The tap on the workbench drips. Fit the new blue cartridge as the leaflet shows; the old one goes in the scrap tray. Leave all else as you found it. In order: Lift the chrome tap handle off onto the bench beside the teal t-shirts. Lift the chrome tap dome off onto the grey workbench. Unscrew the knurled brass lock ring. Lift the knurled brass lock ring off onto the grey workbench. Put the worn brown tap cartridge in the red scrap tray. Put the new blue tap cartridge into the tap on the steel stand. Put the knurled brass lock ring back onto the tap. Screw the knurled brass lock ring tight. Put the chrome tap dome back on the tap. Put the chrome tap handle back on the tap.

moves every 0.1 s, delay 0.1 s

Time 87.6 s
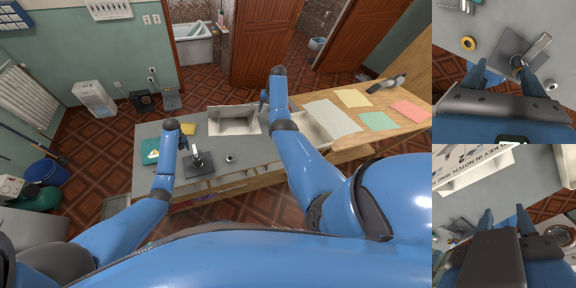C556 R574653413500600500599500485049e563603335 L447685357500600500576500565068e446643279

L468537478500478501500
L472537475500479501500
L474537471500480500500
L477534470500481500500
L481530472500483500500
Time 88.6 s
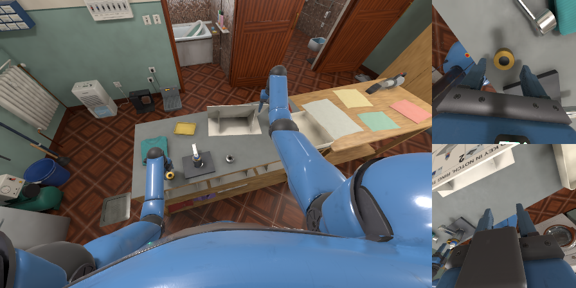C556 R574653413500600500599500485049e563603335 L428711338500600500535500594068e442650259

hold
hold
R500499498
R500499498
hold
hold
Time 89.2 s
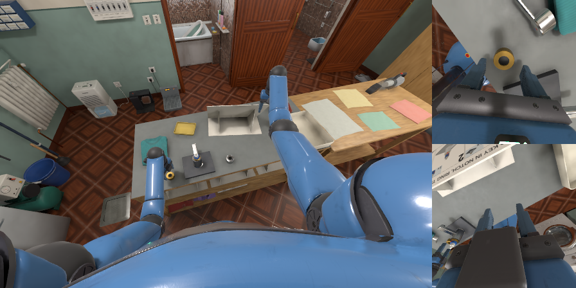C556 R574653413500600500599500485049e563604335 L428710338499600500535500594068e442650259

L500516499
L500531499
L500531499
L500522500501500499500
L500511500
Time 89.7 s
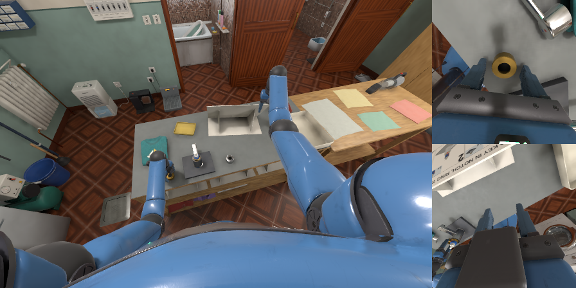C556 R574653413500600500599500485049e563604334 L428721338499600499535501594068e442650260

hold
hold
L500499500500500500460
L500500500500500500460
L500500500500500500460
hold
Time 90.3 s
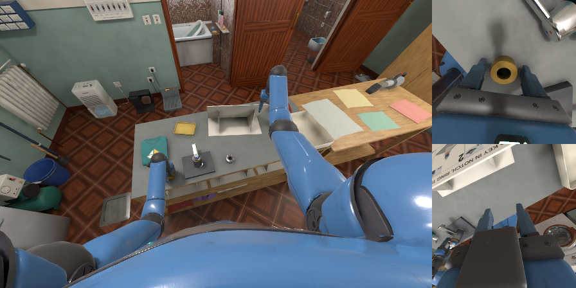C556 R574653413500600500599500485049e563604334 L428723338500600500535500594068e441650261

hold
L500499499500500500460
L500499499500500500490
L500500500500500500490
L500498500500500500490
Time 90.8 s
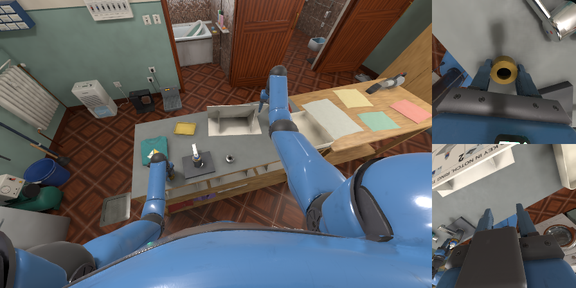C556 R574653413500600500599500485049e563604334 L428723338500600500535500594048e441650260

L500486500
L501474501500497500500
L503471505500486500500
L506474509500473500500
L508479512500466500500
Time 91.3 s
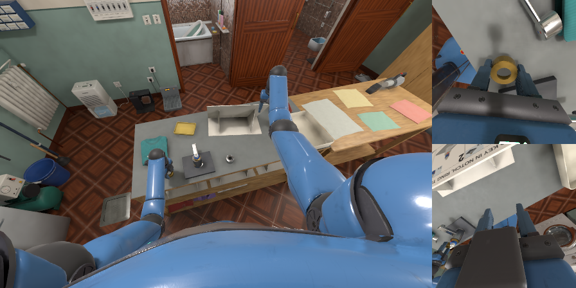C556 R574653413500600500599500485049e563604335 L429713340500600501520499598048e442650260

L509484514499463500500
L509486514499462500500
L509487513500462500500
L509486512500462500500
L509486511500462499500
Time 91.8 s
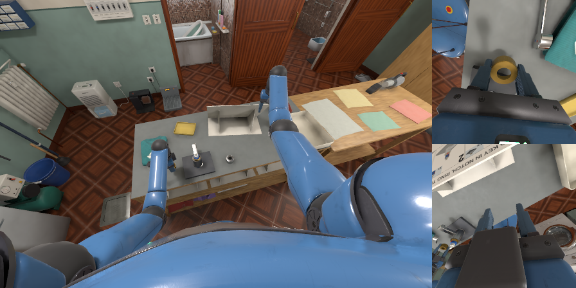C556 R574653413500600500599500485049e563604334 L433705347500600500451500587048e442648266

L510486510500462499500
L510486510500462500500
L510486510500462500500
L511486510500462500500
L511486509500462500500
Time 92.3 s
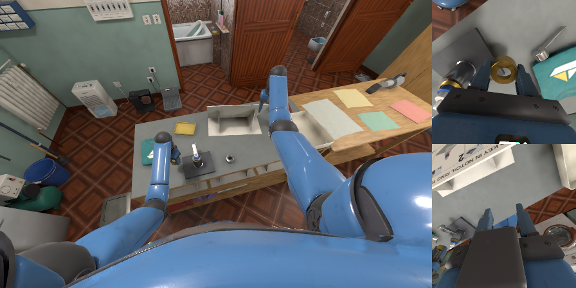C556 R574653413500600500599500485049e563604334 L439697353500600500405500533048e443646272

L511486507500462500500
L512486507500462500500
L512486507500462500500
L512486506500462500500
L512486505500462499500
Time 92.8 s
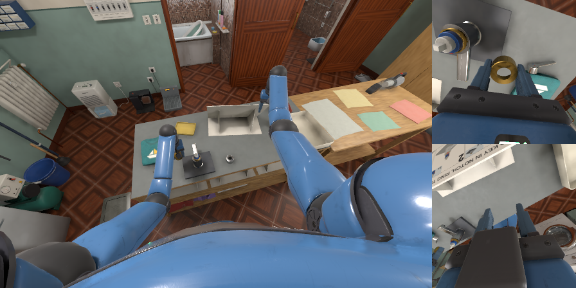C556 R574653413500600500599500485049e563604334 L445690357500600500408500461048e446643278

L513486504501461499500
L513486504500461500500
L513486504500462500500
L514486503500462500500
L514488502500462500500
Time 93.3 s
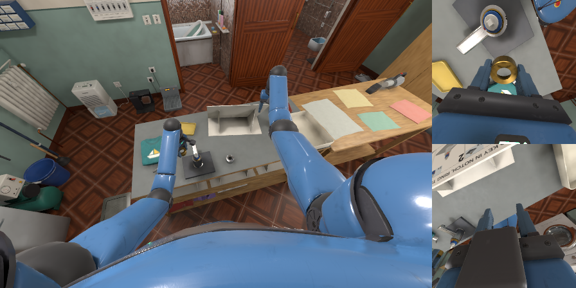C556 R574653413500600500599500485049e563604334 L453682359500600500458500409048e448642281

L514491503500462500500
L515495501500462500500
L515498498500462500500
L515499497500462499500
L516499498500462499500
